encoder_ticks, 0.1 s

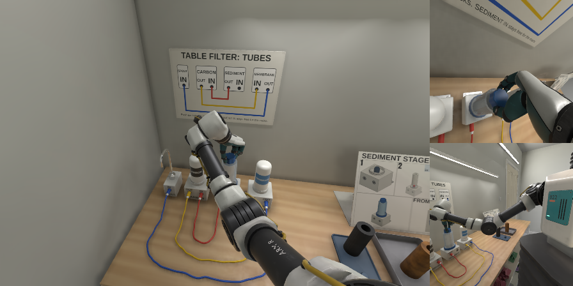R joints 48 18 63 -23 -97 64, 564 -487 225, 0 0 -100, 14 -99 0, 35, tips 13 21 124, 24 71 126, 6 71 125, -10 43 56, -22 42 51. Torso joints 422. Base. Head -36 33. Camera 67 -57 725, 68 -49 -55, -58 -81 0
2594,2252,2764,1787,940,2779,35,13,21,124,24,71,126,6,71,125,-10,43,56,-22,42,51,422,0,0,2048,1643,2423

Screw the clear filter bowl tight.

2643,2235,2673,1744,909,2883,20,21,64,106,21,47,117,6,50,117,-10,44,55,-21,42,50,422,0,0,2048,1643,2423
